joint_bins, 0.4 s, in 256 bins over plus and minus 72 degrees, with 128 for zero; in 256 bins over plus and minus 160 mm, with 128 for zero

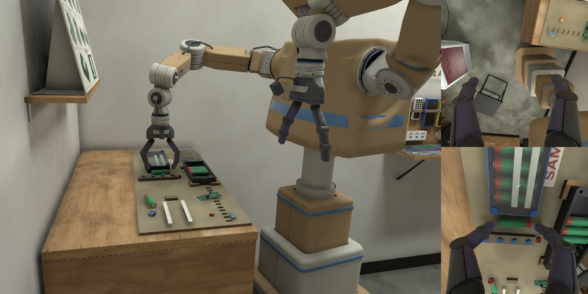R joints 99 29 -117 82 -67 10 -29, 446 -283 42, 0 0 -100, -99 13 0, 72, tips 0 -45 146, 0 44 146. L joints 140 40 -112 136 -71 33 -86, 279 254 233, 0 0 -100, 0 -100 0, 126, tips 0 75 146, 0 -74 147. Torso joints 500. Base. Camera 757 848 413, -42 -88 -25, -91 42 4

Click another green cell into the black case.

127 128 128 128 129 127 128 146 128 128 128 128 128 128 128 128 128 128 128 128 128 255 128 128 128 128 128 128 128 128 128 128
